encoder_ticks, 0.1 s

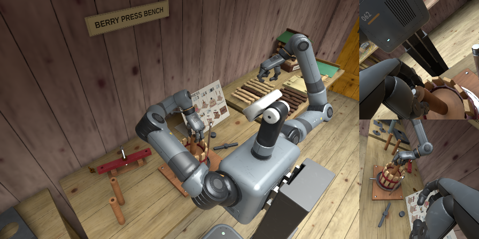R joints -21 82 78 110 130 -112 -20, 305 -441 481, 1 0 -100, 62 78 0, 16, tips 17 24 107, 26 69 109, 6 44 75, -13 41 67. L joints 111 34 -109 81 -28 89 51, 412 -37 255, 1 1 -100, 100 2 1, 26, tips 17 -24 123, 25 -66 125, 6 -66 124, -14 -43 56. Torso joints 724. Base. Camera -131 520 1057, 58 -49 -66, -66 -76 -1
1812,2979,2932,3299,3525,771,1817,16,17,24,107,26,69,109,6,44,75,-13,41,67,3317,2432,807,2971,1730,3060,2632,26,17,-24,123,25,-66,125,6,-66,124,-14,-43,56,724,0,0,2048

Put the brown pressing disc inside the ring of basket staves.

1812,2978,2933,3300,3525,770,1818,16,17,24,107,26,68,109,6,44,75,-13,41,66,3285,2414,795,2965,1713,3034,2622,11,19,-44,117,24,-56,122,6,-58,122,-13,-43,56,724,0,0,2048
